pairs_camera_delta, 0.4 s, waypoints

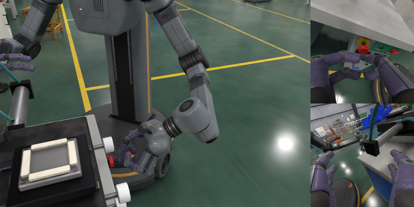R -462 -74 858, 94 30 -14, -32 72 -62, 151, tips 22 -87 176, 22 87 176, -22 87 176, -22 -87 176. L -106 173 828, -81 54 24, -33 -75 58, 0, tips 0 0 176, 22 -13 130, -22 -13 130, -22 14 130. Camera 1170, -1 -86 -52

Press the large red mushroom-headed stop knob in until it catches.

R: position x=+0 y=+0 z=+0 | L: position x=-13 y=+2 z=-5 rotation rx=+0.0 ry=-0.1 rz=+0.0 thumb thumb_x=+0 thumb_y=+1 thumb_z=-1 index index_x=+0 index_y=-1 index_z=+0 middle middle_x=+0 middle_y=+0 middle_z=+0 ring ring_x=+0 ring_y=+0 ring_z=+0
